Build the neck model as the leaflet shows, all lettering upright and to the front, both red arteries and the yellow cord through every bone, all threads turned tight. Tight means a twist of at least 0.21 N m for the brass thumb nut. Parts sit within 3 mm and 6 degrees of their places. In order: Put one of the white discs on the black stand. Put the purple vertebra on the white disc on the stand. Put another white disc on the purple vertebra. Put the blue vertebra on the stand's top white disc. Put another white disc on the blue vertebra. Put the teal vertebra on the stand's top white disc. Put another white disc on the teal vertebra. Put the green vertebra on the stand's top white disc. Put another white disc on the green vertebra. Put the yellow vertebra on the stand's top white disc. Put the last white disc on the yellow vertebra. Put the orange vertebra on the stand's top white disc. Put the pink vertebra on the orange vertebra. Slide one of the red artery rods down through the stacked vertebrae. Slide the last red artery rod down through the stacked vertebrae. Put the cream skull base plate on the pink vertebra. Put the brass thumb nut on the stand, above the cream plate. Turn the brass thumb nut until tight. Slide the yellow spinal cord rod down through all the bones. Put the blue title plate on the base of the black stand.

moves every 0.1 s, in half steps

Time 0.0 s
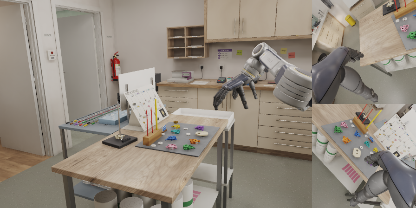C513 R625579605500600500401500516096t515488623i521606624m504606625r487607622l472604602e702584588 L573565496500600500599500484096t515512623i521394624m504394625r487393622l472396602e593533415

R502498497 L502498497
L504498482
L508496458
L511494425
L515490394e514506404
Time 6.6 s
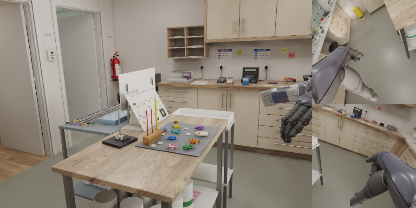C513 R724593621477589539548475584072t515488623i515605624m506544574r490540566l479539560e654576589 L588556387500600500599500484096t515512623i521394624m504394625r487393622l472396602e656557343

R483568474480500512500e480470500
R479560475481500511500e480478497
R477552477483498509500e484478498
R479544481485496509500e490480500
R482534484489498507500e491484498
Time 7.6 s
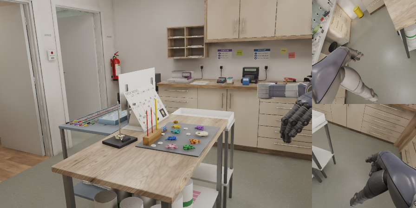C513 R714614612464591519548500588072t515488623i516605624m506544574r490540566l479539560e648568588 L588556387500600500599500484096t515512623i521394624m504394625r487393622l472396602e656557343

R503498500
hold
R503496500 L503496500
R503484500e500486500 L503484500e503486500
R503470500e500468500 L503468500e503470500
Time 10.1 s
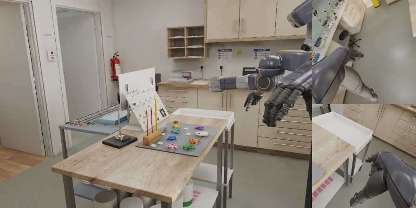C513 R634604643460591508521500598072t515488623i516605624m506544574r490540566l479539560e578558602 L576547392500600500599500512096t515512623i521394624m504394625r487393622l472396602e654547368

B554462555
B552463553
B549465550
B545468545
B539472540
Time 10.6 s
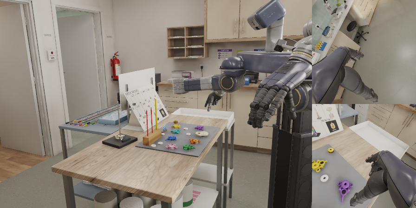C513 R579605651459591501503500600072t515488623i516605624m506544574r490540566l479539560e528558599 L568547393500600500595500530096t515512623i521394624m504394625r487393622l472396602e648547385

B533476533
B526481526
B518487519
B510492511
hold
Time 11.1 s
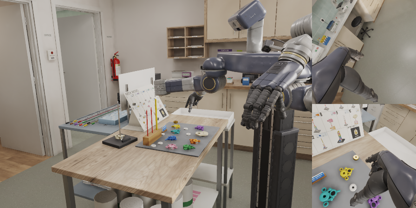C513 R547605651460591497492500600072t515488623i516605624m506544574r490540566l479539560e505558595 L562547393500600500592500540096t515512623i521394624m504394625r487393622l472396602e645547393

hold
hold
hold
hold
hold
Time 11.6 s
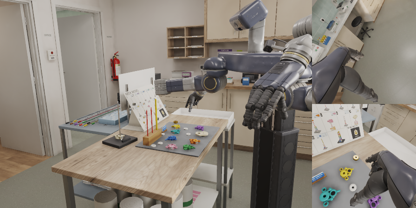C513 R547604651459591497492500600072t515488623i516605624m506544574r490540566l479539560e505558595 L563547393500600500592500540096t515512623i521394624m504394625r487393622l472396602e645547393

hold
hold
hold
R503526500t500506502i500494502
R504556498t500512501i500489501
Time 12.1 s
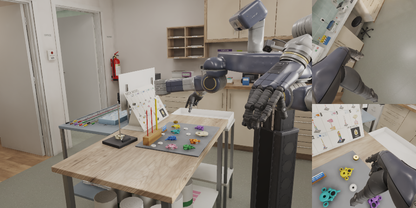C513 R547605651459591497492500600072t515488623i516605624m506544574r490540566l479539560e505559594 L563547393500600500592500540096t515512623i521394624m504394625r487393622l472396602e644547393

R507584498i500488501e507540498
R508602499t500510499i500489496e510544497
R510588497t500508495i500488489e510540497
R507560498t500511489i500487483e507526498
R504530498t501512484i501489486e502514497
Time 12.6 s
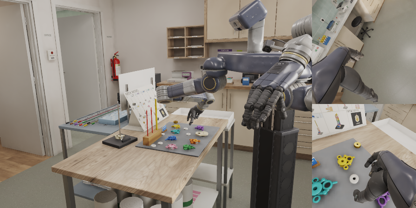C513 R549628650459591497492500600043t515505622i516584618m506544574r490540566l479539560e508569594 L563547393500600500592500540096t515512623i521394624m504394625r487393622l472396602e644547393

Rt501511487i500497493
Rt500505492i500497498
R502500501t500503497
Rt500502499i500499500
Rt500505499i500496499m500500499r500500499l500500499
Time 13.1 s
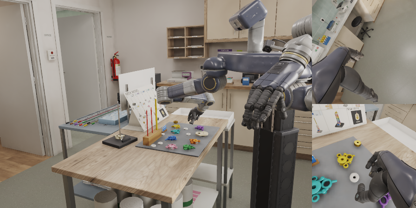C513 R549630650459591497492500600026t516518606i516575608m506544574r490540566l479539560e508570594 L563547393500600500592500540096t515512623i521394624m504394625r487393622l472396602e644547393

Rt500501500i500499500m501500500
Rt500504499i501496499m500500498r500500498l500500499
Rt500499500i500501500m500500501r500500501l500500501
R500502500r500500501l500500501
R489514501m500500501
R476528501500502500500
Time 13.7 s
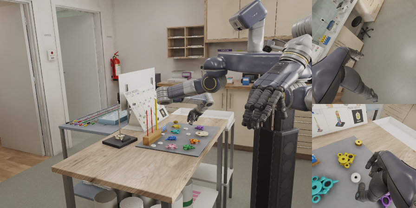C513 R547632650459591497492500600024t516520606i517574607m506544574r490540566l479539560e508570593 L563547393500600500592500540096t515512623i521394624m504394625r487393622l472396602e644547393

R473540502
R473548502
R483538502e497508490
R496524502
hold
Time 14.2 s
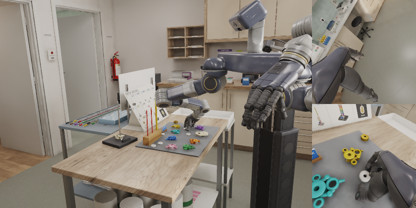C513 R542641650459591497493500600024t516520606i517574607m506544574r490540566l479539560e506573589 L563547393500600500592500540096t515512623i521394624m504394625r487393622l472396602e644547393

R504502501
R503500500
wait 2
R502500501
R502502501
hold
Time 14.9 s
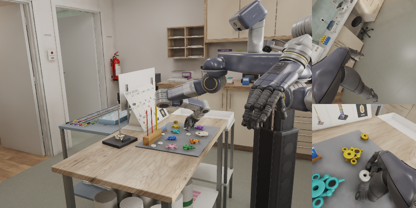C513 R542642650459591497493500600024t516520606i517574607m506544574r490540566l479539560e506573589 L563547393500600500592500540096t515512623i521394624m504394625r487393622l472396602e644547393

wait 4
R503500502
hold
hold
R503500500
R503502500
hold
hold
Rt500503501i500496501
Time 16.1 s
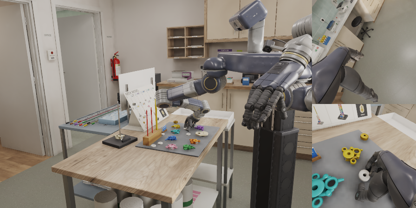C513 R542642650459591497493500600024t517520606i517574607m506544574r490540566l479539560e506574589 L563547393500600500592500540096t515512623i521394624m504394625r487393622l472396602e644547393

Rt501511501i501489501
Ri501489500
Ri501495500
Rt499501499
Rt499498498i501497498m500500499r500500499l500500499
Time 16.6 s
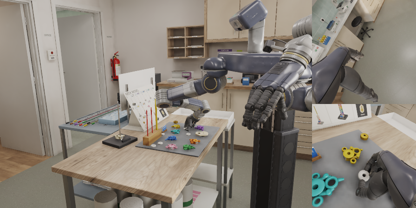C513 R542642650459591497493500600014t518527607i518567608m506544574r490540566l479539560e506574589 L563547393500600500592500540096t515512623i521394624m504394625r487393622l472396602e644547393

Rt499500498i501494497m500500497r500500497l501500497
hold
Ri500497500m500500497r500500497
Rt500503500i500496500m500500497r500500497l501500497
Rt500501500i500497500m500500497
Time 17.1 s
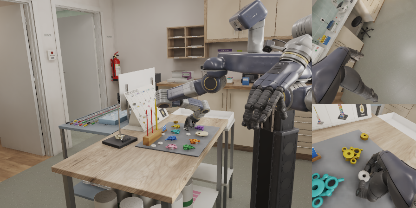C513 R542642650459591497493500600013t518526606i518565608m506544570r490540562l479539556e506574589 L563547393500600500592500540096t515512623i521394624m504394625r487393622l472396602e644547393

Rm500500497r500500497l500500498
Rt500502499i501496498m500500497r500501498l500501498
Ri501495498m500500497r500501498
R502498501t500503499m500500497r500501498l500501498
R502478501t500504498i501494497r500501498
R496452502t500503498m500501498l500501498e490472500
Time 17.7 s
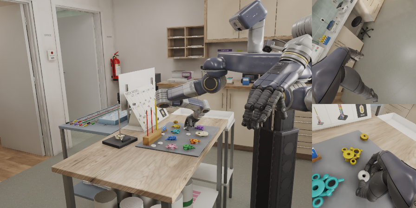C513 R542642650459591497493500600013t518526607i518565608m506544565r490541559l479540553e506573589 L563547393500600500592500540096t515512623i521394624m504394625r487393622l472396602e644547393

R473430499t499500499i500496499r499501499l500501499e475454480
R444418494m500500501r499501500e462438455
R422416489l500500501e456426433
R409416489t500501499i501496498m500500502r500500501e459420417
R403416490t500502499e469424410
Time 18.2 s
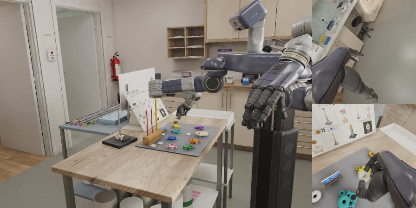C513 R526619648460591497493500600014t517526606i517564608m506544565r490542558l478541552e496555575 L563547393500600500592500540096t515512623i521394624m504394625r487393622l472396602e644547393

R403418490t500503499i501495498m500500499r500501499e481426411 Le501500498
R405422489t500504499i501495498m500500498l500500499e491430411
R403424484t500504498i501494497r500501498e499434410
R400428475i501493497e507442407
R398434468m500501499e515450413
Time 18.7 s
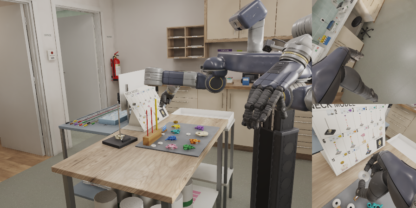C513 R501599644459591497493500600013t518527607i518565608m506544564r490543557l478541552e495537550 L563547393500600500592500540096t515512623i521394624m504394625r487393622l472396602e645547393

R396442461e520462416
R395446455e523472422
R396454448e524486427
R395462443e522502436
R397470437e521512440
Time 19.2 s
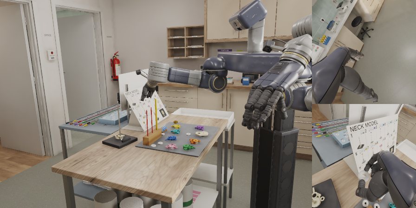C513 R472584631460591497493500600014t518527607i517565608m506545563r490543556l478541552e501531529 L563547393500600500592500540096t515512623i521394624m504394625r487393622l472396602e645547393

R399476431e518520451
R403480429e516524457
R412486433e511526470
R433490450
R456492468
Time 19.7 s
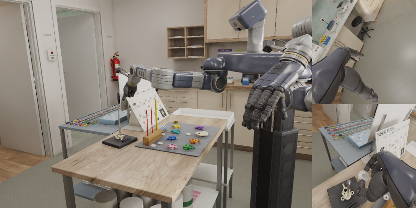C513 R444578611460591498493500600014t518527607i517565608m506545563r490543556l478541552e505537518 L563547393500600500592500540096t515512623i521394624m504394625r487393622l472396602e645547393

R480496487
R494498498t499502498i501494497r500501499l500501499
Rt499500499i501496498
R503500502m500499502r500500501l501500501
Rr500499502l501499502
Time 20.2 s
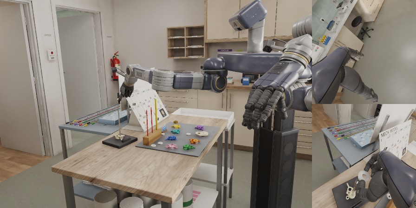C513 R441578609459591497493500600014t518526607i518565608m506545563r490543556l478542551e505538518 L563547393500600500592500540096t515512623i521394624m504394625r487393622l472396602e645547393

Rm500499503r500499503
R497500498l501499502
R489502489
R487508484
R493514489
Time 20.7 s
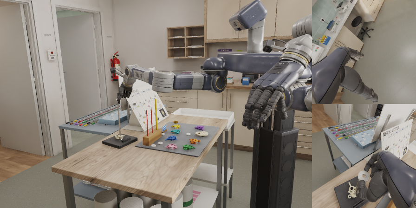C513 R439579607459591497493500600014t518526606i518564608m506544566r490542559l479540554e505540517 L563547393500600500592500540096t515512623i521394624m504394625r487393622l472396602e645547393

R497516498
R502514501
R503512502
hold
hold
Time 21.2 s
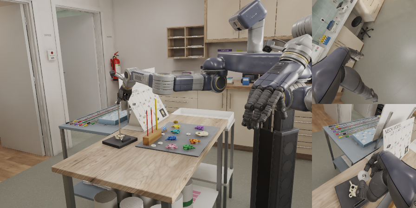C513 R438582607459591497493500600014t518526606i518564608m506544566r490542559l479540554e505542517 L563547393500600500592500540096t515512623i521394624m504394625r487393622l472396602e645547393

hold
R502522501e499502502
R502548501
R502572501
R502590501
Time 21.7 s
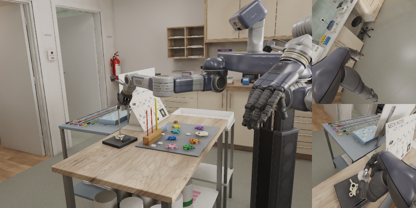C513 R438592606459591497493500600014t518526606i518565608m506544566r490542559l479540554e505546517 L563547393500600500592500540096t515512623i521394624m504394625r487393622l472396602e645547393

R503600502e499552504
R503600502t500502499i500496498e499550507
R503600502i500495498m500500499r500500499l500501499e501554508
R503600502i500496498m500500498r500500498e503556510
R502588501i501495498l500501498e504550511
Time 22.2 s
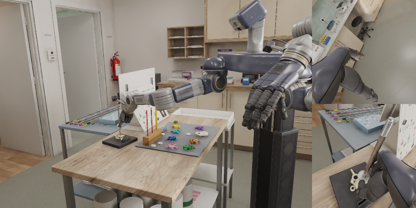C513 R438620607459591497493500600013t518526607i518564608m506544565r490542558l479541553e505560518 L563547393500600500592500540096t515512623i521394624m504394625r487393622l472396602e645547393

R502576501t500503499m500501498r500501498e504542511
R503554502t500502499
R504534501t499500499i500497498m501500500
R503514500m500499502r500499501l500499501
Rr500499502l500499502
